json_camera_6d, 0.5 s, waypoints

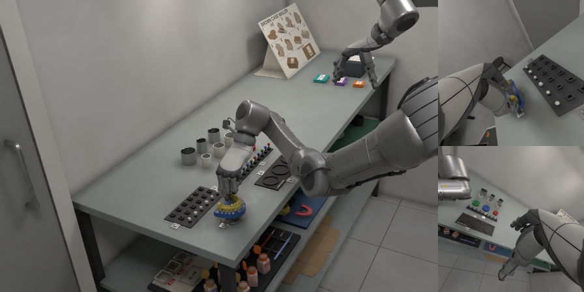R 399 -189 1388, 8 87 48, -72 -29 64, 104, tips 9 -10 133, 25 112 135, 7 113 135, -11 113 131. L 32 136 1365, 6 88 47, 55 -42 72, 9, tips 16 -33 134, 16 -69 136, 7 -48 75, -11 -43 68. Base. Camera 843, -8 -87 -48
{"right": {"position": [0.399, -0.189, 1.388], "rotation": [-0.694, 0.395, -0.602, -0.716, -0.286, 0.637], "gripper": 0.104, "thumb": [0.009, -0.010, 0.133], "index": [0.025, 0.112, 0.135], "middle": [0.007, 0.113, 0.135], "ring": [-0.011, 0.113, 0.131]}, "left": {"position": [0.032, 0.136, 1.365], "rotation": [-0.831, -0.211, 0.515, 0.553, -0.421, 0.719], "gripper": 0.009, "thumb": [0.016, -0.033, 0.134], "index": [0.016, -0.069, 0.136], "middle": [0.007, -0.048, 0.075], "ring": [-0.011, -0.043, 0.068]}, "base": [0.000, 0.000, 0.000]}

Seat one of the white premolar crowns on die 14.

{"right": {"position": [0.399, -0.189, 1.387], "rotation": [-0.694, 0.396, -0.601, -0.716, -0.287, 0.637], "gripper": 0.104, "thumb": [0.009, -0.010, 0.133], "index": [0.025, 0.112, 0.135], "middle": [0.007, 0.113, 0.135], "ring": [-0.011, 0.113, 0.131]}, "left": {"position": [0.011, 0.119, 1.356], "rotation": [-0.671, -0.316, 0.671, 0.739, -0.361, 0.568], "gripper": 0.003, "thumb": [0.016, -0.035, 0.134], "index": [0.017, -0.065, 0.135], "middle": [0.007, -0.047, 0.080], "ring": [-0.011, -0.044, 0.071]}, "base": [0.000, 0.000, 0.000]}
